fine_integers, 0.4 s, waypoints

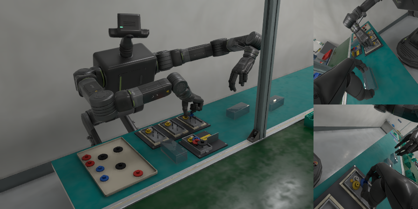R 462 129 32, 0 0 -100, -21 98 0, 0, tips 17 35 106, 19 56 107, 6 44 63, -10 42 56, -22 42 51. L 502 380 121, 0 0 -100, -17 99 0, 59, tips 15 -10 125, 24 -84 125, 6 -84 125, -10 -40 66, -21 -39 60. Base. Camera 1400 -604 661, -78 46 -43, 54 84 -7
46189,12917,3177,-3301,31202,0,25,1741,3496,10601,1890,5603,10742,621,4440,6322,-978,4199,5596,-2196,4205,5101,50192,38046,12076,2665,-31299,64,5946,1516,-978,12462,2376,-8426,12532,618,-8422,12546,-956,-4031,6596,-2124,-3899,5981,0,0,0

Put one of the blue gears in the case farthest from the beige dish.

46158,12885,2170,-3298,31199,14,0,1743,3393,10604,1897,5704,10743,623,4449,6324,-976,4112,5595,-2132,4130,5157,50192,38036,12079,2664,-31300,57,5979,1535,-934,12462,2371,-8374,12531,621,-8390,12541,-959,-4032,6603,-2083,-3893,5957,-2,2,-1
